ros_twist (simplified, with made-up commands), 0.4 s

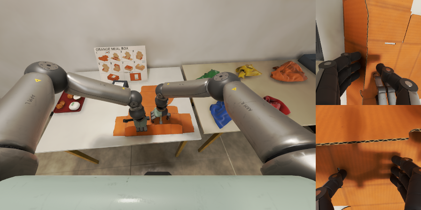R 544 -17 20, 5 2 -100, -7 100 2, 89, tips 0 -54 145, 23 54 147, 0 53 147, -23 53 147. L 473 102 69, 19 1 -98, 98 7 19, 31, tips 0 25 145, 23 -23 146, 0 -24 147, -23 -24 147. Base. Head 0 54. Camera 122 0 777, 58 0 -81, 0 -100 0

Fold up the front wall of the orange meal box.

right_twist: {linear: {x: -0.002, y: 0.000, z: 0.001}, angular: {x: 0.00, y: 0.00, z: 0.00}}
right_gripper: {position: 0.089}
right_thumb: {thumb_x: 0.000, thumb_y: 0.000, thumb_z: 0.000}
right_index: {index_x: 0.000, index_y: 0.000, index_z: 0.000}
right_middle: {middle_x: 0.000, middle_y: 0.000, middle_z: 0.000}
right_ring: {ring_x: 0.000, ring_y: 0.000, ring_z: 0.000}
left_twist: {linear: {x: 0.034, y: 0.001, z: -0.034}, angular: {x: 0.00, y: 0.02, z: 0.00}}
left_gripper: {position: 0.016}
left_thumb: {thumb_x: 0.000, thumb_y: 0.000, thumb_z: 0.000}
left_index: {index_x: 0.000, index_y: 0.003, index_z: -0.001}
left_middle: {middle_x: 0.000, middle_y: 0.000, middle_z: 0.000}
left_ring: {ring_x: 0.000, ring_y: 0.003, ring_z: 0.000}
cmd_vel: {linear: {x: 0.000, y: 0.001}, angular: {z: 0.002}}
head: {pan: 0.00, tilt: 0.00}
